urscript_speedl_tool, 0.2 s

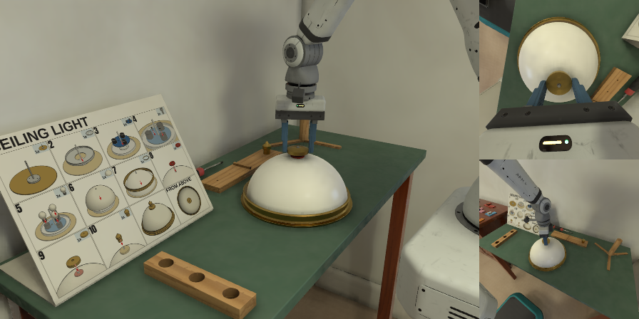R 136 354 980, -1 100 0, -99 -1 10, 51. Base. Camera 497, 0 37 93, 100 1 0

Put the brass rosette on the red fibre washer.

speedl(in_tool([-0.001, 0.003, 0.029, 0.00, 0.00, 0.00]), a=5)
rq_move(151)
set_base([0.000, 0.000, 0.00])
